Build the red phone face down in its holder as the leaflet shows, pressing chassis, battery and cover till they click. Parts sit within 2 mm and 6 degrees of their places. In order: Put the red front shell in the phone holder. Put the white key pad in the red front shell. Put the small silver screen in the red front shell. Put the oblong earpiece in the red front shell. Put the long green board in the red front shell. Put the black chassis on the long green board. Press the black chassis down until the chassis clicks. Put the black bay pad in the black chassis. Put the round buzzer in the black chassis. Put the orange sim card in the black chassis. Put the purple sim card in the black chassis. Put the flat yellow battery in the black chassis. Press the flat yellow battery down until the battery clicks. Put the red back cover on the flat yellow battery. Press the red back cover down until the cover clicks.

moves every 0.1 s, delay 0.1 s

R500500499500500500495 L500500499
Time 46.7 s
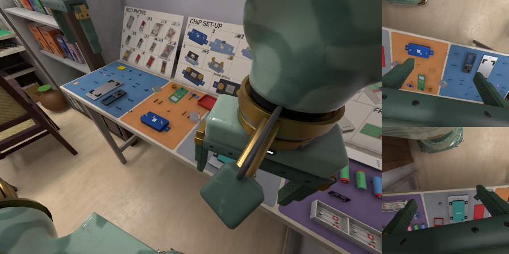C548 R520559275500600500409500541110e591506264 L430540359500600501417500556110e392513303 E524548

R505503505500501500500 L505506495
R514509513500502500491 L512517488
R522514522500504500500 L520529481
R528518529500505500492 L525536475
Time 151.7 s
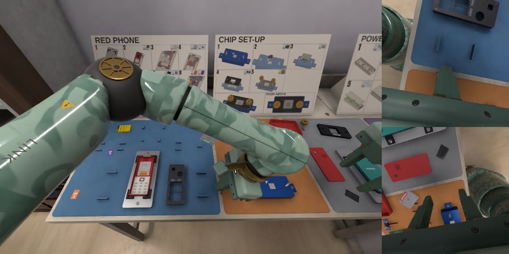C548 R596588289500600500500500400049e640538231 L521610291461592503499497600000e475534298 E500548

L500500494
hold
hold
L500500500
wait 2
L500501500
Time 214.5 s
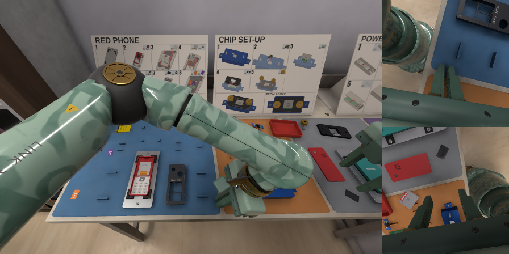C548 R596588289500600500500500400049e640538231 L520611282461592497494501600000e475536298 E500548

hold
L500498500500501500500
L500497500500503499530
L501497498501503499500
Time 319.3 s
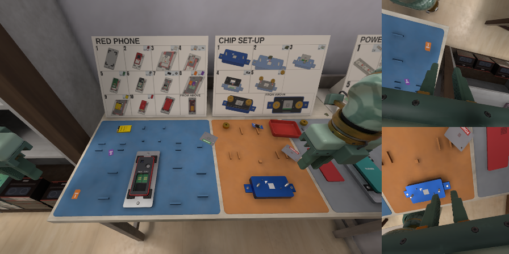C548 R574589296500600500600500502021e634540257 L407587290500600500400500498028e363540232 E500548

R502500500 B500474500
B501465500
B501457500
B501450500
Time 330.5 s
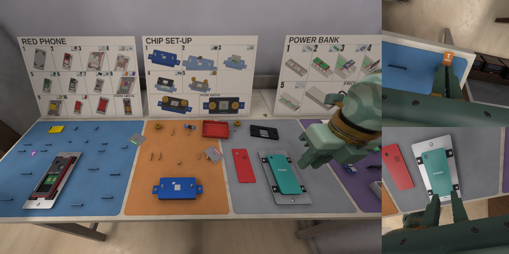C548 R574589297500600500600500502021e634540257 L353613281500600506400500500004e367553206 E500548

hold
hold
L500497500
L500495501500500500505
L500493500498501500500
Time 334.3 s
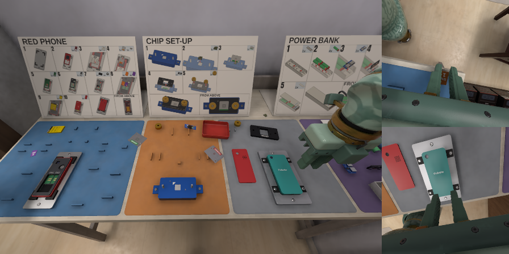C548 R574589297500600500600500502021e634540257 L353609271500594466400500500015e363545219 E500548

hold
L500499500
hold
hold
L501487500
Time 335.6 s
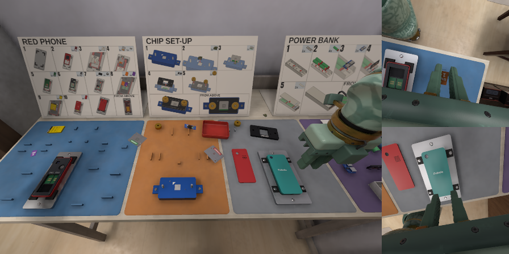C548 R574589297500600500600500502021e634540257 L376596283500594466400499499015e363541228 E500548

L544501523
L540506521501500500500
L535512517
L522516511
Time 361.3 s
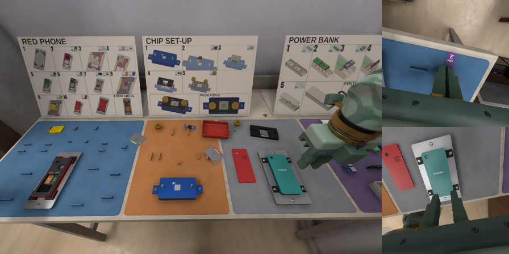C548 R574589297500600500600500502021e634540257 L362613282500600507400500500003e365536209 E500548

L498501496
L499501497
L499501498
L499502498
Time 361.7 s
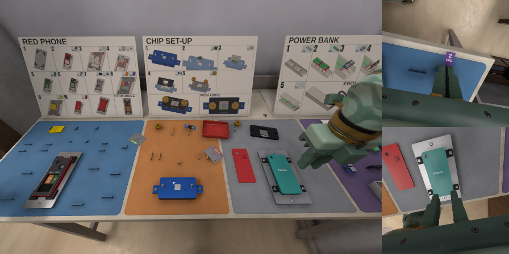C548 R574589297500600500600500502021e634540257 L362613281500600506400500500003e365536208 E500548

L499501498
L499501498
L499501497
hold
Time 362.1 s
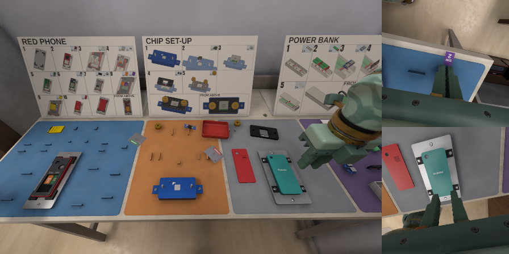C548 R574589297500600500600500502021e634540257 L361613280500600506400500500003e365535208 E500548

hold
hold
L500497501
L500495502499500500505
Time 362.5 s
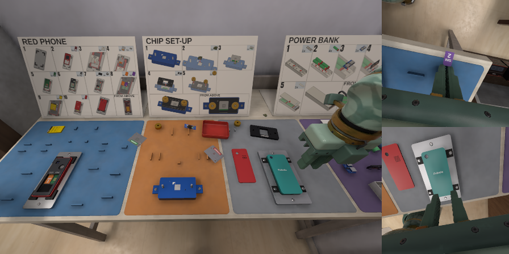C548 R574589297500600500600500502021e634540257 L361613279500600506400500500003e365535207 E500548

L500493501497500500500
L500493498495500500507
L500495494491500500500
L499498490487500500506
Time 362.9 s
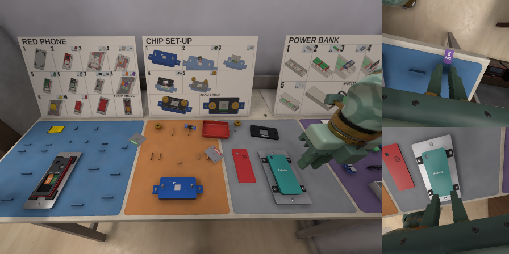C548 R574589297500600500600500502021e634540257 L361611279500600502400500500013e365535209 E500548

L499499488485500500500
L500499487484500500506
L500498488485500500500
L500498489486500501500
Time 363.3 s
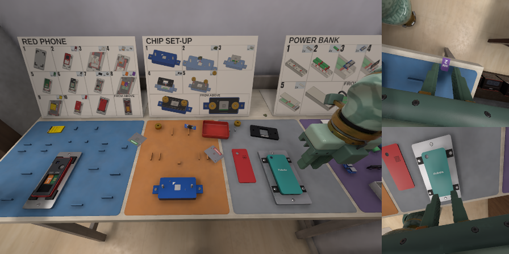C548 R574589297500600500600500502021e634540257 L361610274500598481400500500025e364535215 E500548

L500499492489500501500
L500499495493500500500
L500499497
L500499498499500500503
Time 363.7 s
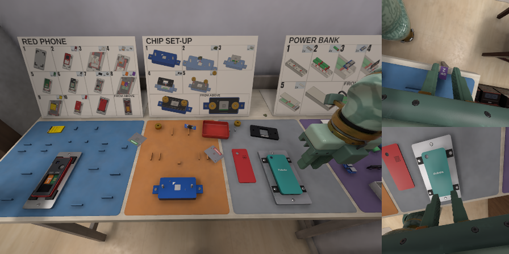C548 R574589297500600500600500502021e634540257 L361610271500594466400500500025e363536220 E500548

hold
hold
L500500500
hold
hold
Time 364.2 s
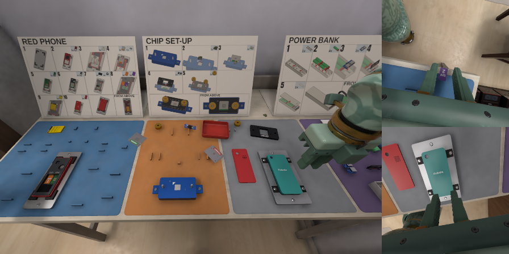C548 R574589297500600500600500502021e634540257 L361610271500594465400500500028e363536221 E500548

L501504500500499500494
L501509499
L500509499500499500500
L500507500
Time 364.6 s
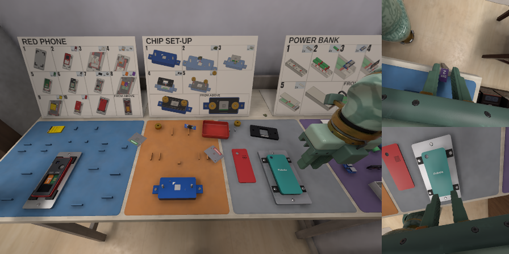C548 R574589297500600500600500502021e634540257 L362612271500594465400500499022e363536221 E500548

hold
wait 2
L500501500500500500497
hold
hold
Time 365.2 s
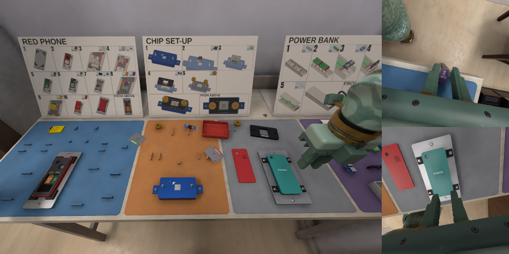C548 R574589297500600500600500502021e634540257 L361613271501594465400500499021e363536222 E500548

L500501500501500500497
hold
L499501500500500500497
L499497500
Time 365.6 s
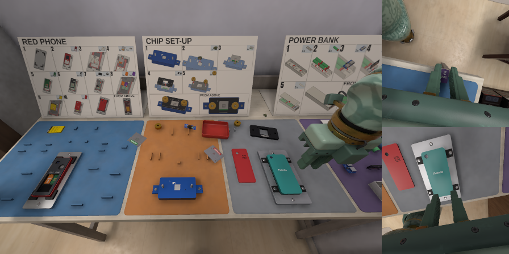C548 R574589297500600500600500502021e634540257 L362613271501594466400500499016e363536222 E500548

L499490499
L499485499
L500485499
L500490500
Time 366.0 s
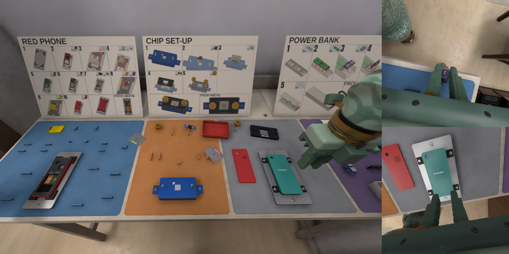C548 R574589297500600500600500502021e634540257 L361610271501594465400500499014e363535221 E500548

L500495500
hold
hold
L505489503499500500500
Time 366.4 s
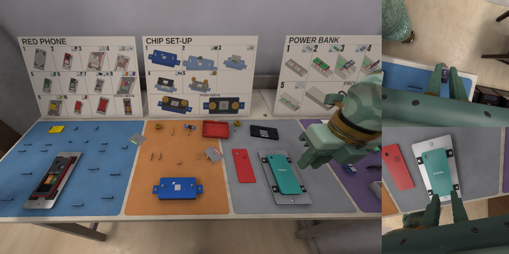C548 R574589297500600500600500502021e634540257 L362607271501594466400500499014e363535220 E500548

L512480508497501500500
L525483515494503500500
L536492522492504500500
L542498526491504501500
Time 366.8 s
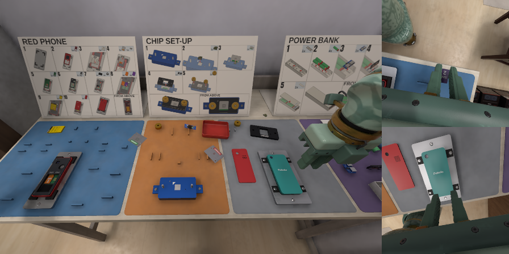C548 R574589297500600500600500502021e634540257 L367601274500592462400500501014e363536224 E500548

L543499526490504501500
L543499526490504500500e509522552
L542499526490504500500e513511553
L541499526491504501500e517500554
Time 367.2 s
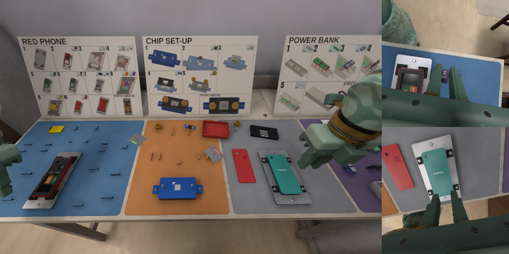C548 R574589297500600500600500502021e634540257 L385601285497586449400500507014e364545244 E500548

L537501523492504501500e519491550
L525507515494502501500e516493536
L513512508497501500500e510497520
L505510502e504502507
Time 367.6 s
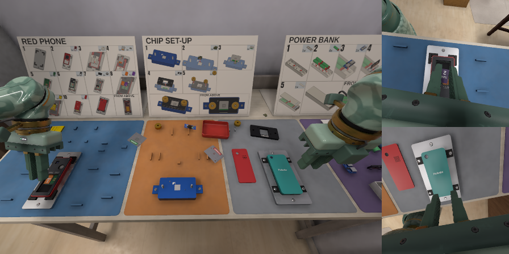C548 R574589296500600500600500502021e634540257 L399601294492579440401499512014e372543264 E500548

L501504500
hold
hold
L500501499500496500500
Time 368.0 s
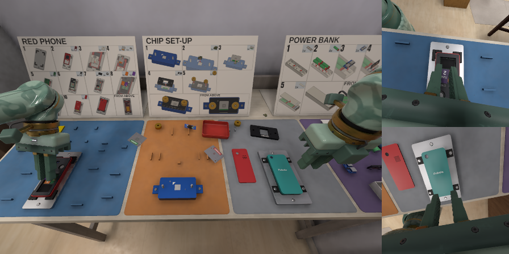C548 R574589297500600500600500502021e634540257 L401604295492579439401500513014e373544266 E500548

L501502499500492500500e499496498
L501502499499491500500
L501502499499492500500
L500505499
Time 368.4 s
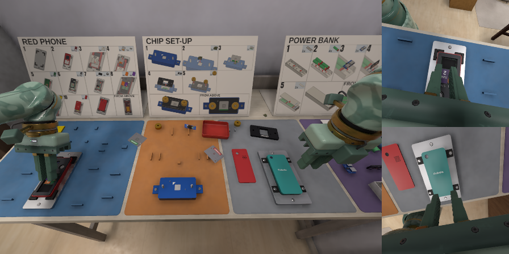C548 R574589297500600500600500502021e634540257 L401605295498579438400500504014e373543266 E500548

L500507499
hold
hold
hold
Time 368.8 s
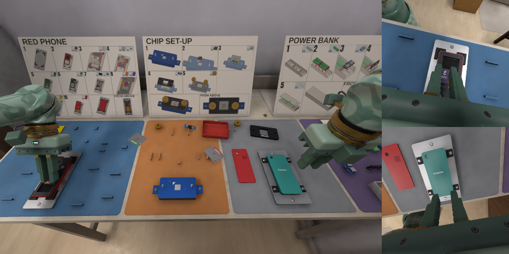C548 R574589297500600500600500502021e634540257 L401607295500578438400500500014e373544266 E500548

L500500499
hold
hold
hold
hold
L501500499
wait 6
L501499499
hold
hold
hold
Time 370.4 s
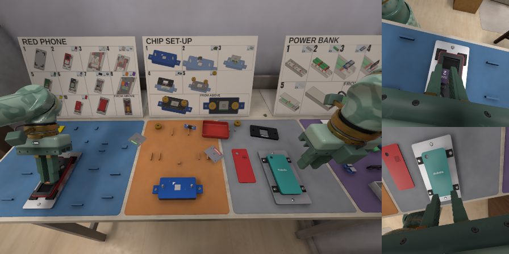C548 R574589297500600500600500502021e634540257 L402607295500578438400500500014e373544266 E500548

hold
L499500500
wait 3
L500499499500500500506
hold
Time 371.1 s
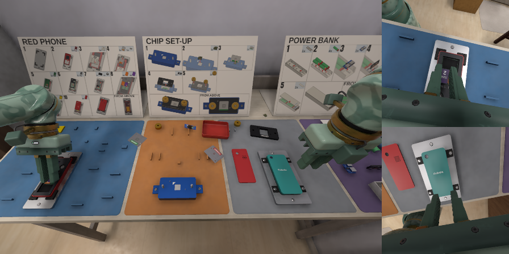C548 R574589297500600500600500502021e634540257 L402607295500578438400500500014e373544266 E500548

hold
L500500500
L500498500501500500500
L500493500502500500500
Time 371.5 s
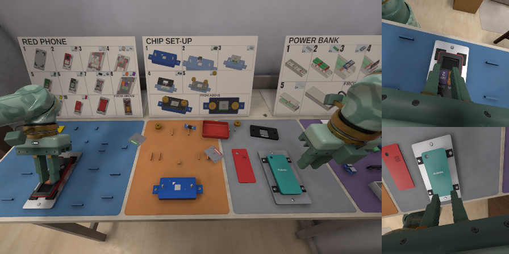C548 R574589297500600500600500502021e634540257 L401607295500578438400500500020e372544266 E500548

L500492501506500500500
L500496502510500500500
L500500502514499500500
L500501503517499500500
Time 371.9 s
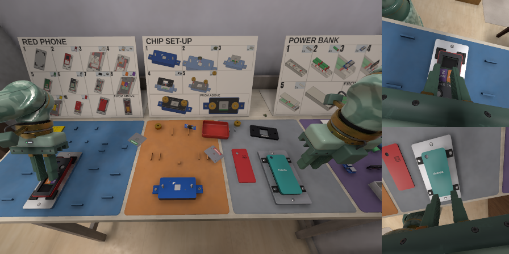C548 R574589297500600500600500502021e634540257 L401605296500584446400500500020e371543262 E500548

L500500504518500500503
L501500504518500500500
L501499504518500500500
L500499504518500500500
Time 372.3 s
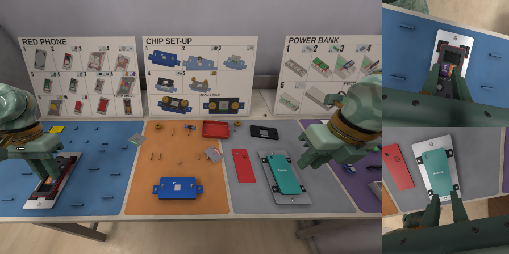C548 R574589297500600500600500502021e634540257 L402605297500595470400500499023e367543252 E500548

L500499504517500500500
L500498504516500500500
L500498503513500500500
L500499502509500499500
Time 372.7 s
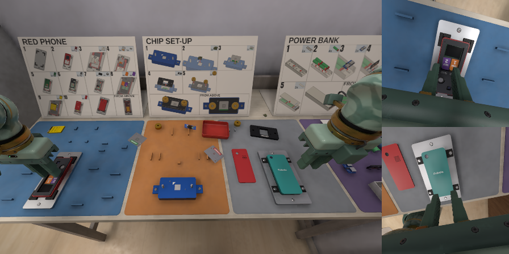C548 R574589297500600500600500502021e634540257 L402605299500600494400500499023e364542242 E500548

L500500501505500499500
hold
hold
L494503497501500500477
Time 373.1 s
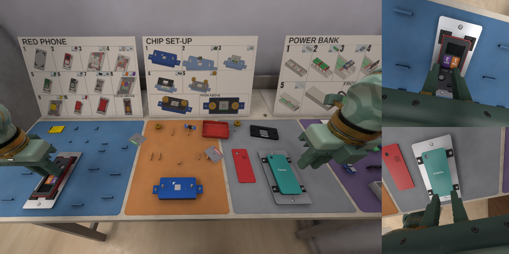C548 R574589297500600500600500502021e634540257 L402605300500600500400500499023e363541238 E500548

L489506494
L491508495501499500500
L496508498
L500506500500500500500
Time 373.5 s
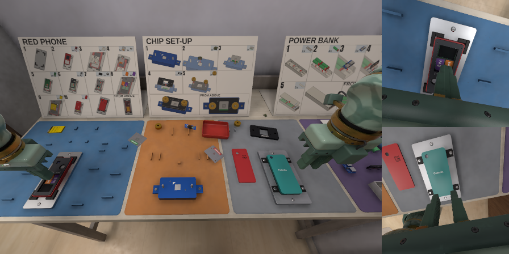C548 R574589297500600500600500502021e634540257 L398607298500600502400500498000e363541235 E500548

L500505500
L500504499
L500503499
hold
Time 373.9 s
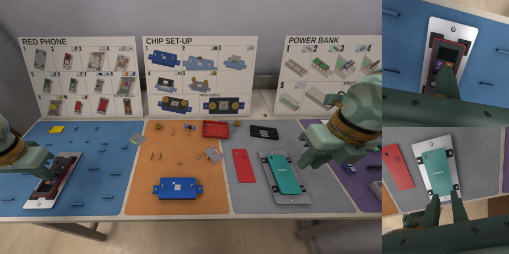C548 R574589297500600500600500502021e634540257 L398610298500600501400500499000e363541235 E500548

hold
hold
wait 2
L500501500
hold
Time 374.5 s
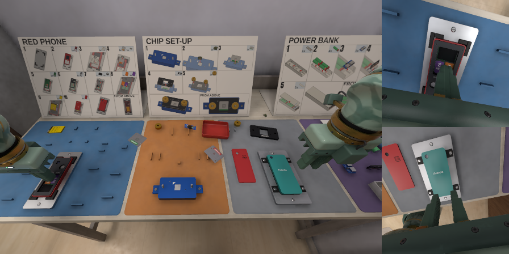C548 R574589297500600500600500502021e634540257 L398610298500600501400500499000e363541235 E500548

L500500500
hold
L501500500
hold
L502501499
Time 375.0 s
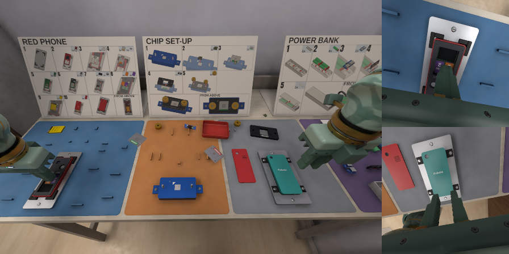C548 R574589297500600500600500502021e634540257 L398610298500600501400500499000e363541236 E500548

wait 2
L501500500
hold
L501500500
hold
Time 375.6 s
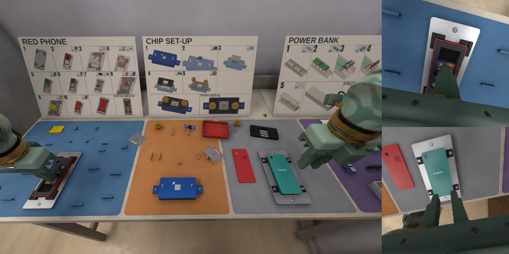C548 R574589297500600500600500502021e634540257 L399610298500600501400500499000e363541236 E500548

hold
L500495500
L500490500500500500530
L500487501
L500487503
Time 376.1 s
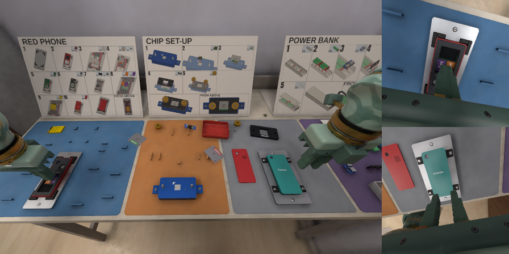C548 R574589297500600500600500502021e634540257 L399607298500600501400500499012e363541236 E500548

L500492503
L500497501
hold
hold
hold
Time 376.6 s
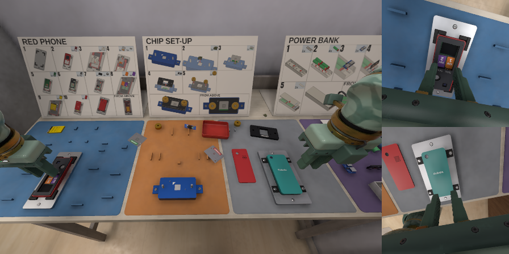C548 R574589297500600500600500502021e634540257 L399605299500600501400500499030e363541236 E500548

hold
L497494506500505500503
L492489514500512500506
L486492525500521500500
L482498532500528500505
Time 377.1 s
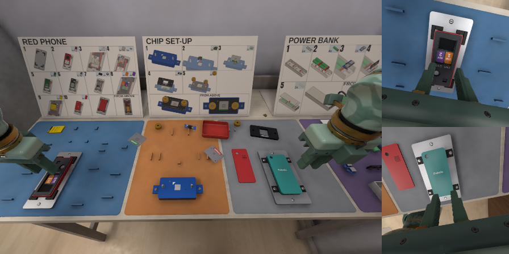C548 R574589297500600500600500502021e634540257 L397602302500600501400500507036e363541238 E500548

L480500536500532500500
L480500536500533501504
L480500536500533501500
L480500537500532501504
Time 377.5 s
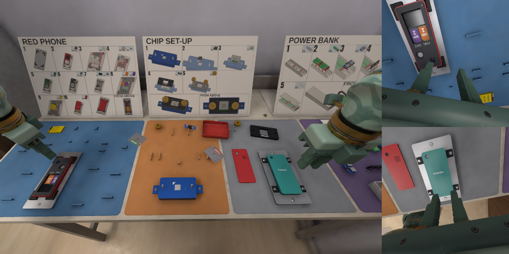C548 R574589297500600500600500502021e634540257 L390602316501600500413501549045e365543248 E500548

L479500537501532501500
L479500537501532500500
L479500537501532501500
L480500536501532501500e517503532
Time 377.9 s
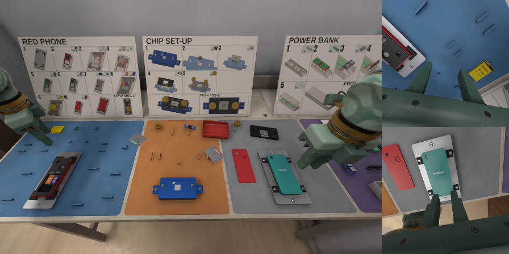C548 R574589297500600500600500502021e634540257 L381602332501600500445501583049e370545260 E500548

L480500535501531501500
L482502532501528501500
L488508521501519501500
L493512511501510502500
